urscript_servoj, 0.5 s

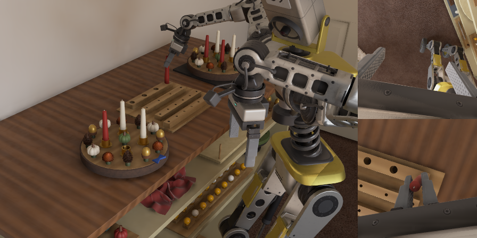R joints 63 107 -87 76 -66 46 -23, 294 -700 122, 41 -11 -91, -26 -97 0, 16. L joints 7 115 19 119 125 -99 35, 296 341 356, 0 0 -100, 0 -100 0, 110. Torso joints 422. Base. Camera 608 1184 914, -17 -86 -49, -98 18 3
servoj([1.0989, 1.8645, -1.5181, 1.3290, -1.1524, 0.8088, -0.4091]) # right
rq_move(219) # right
servoj([0.1144, 2.0123, 0.3391, 2.0761, 2.1831, -1.7217, 0.6045]) # left
rq_move(0) # left
set_torso([0.422])
set_base([0.000, 0.000, 0.0000])

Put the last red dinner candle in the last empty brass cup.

servoj([1.0237, 1.8170, -1.1991, 1.5289, -1.4284, 0.9798, -0.0148]) # right
rq_move(255) # right
set_base([0.000, 0.000, 0.0002])
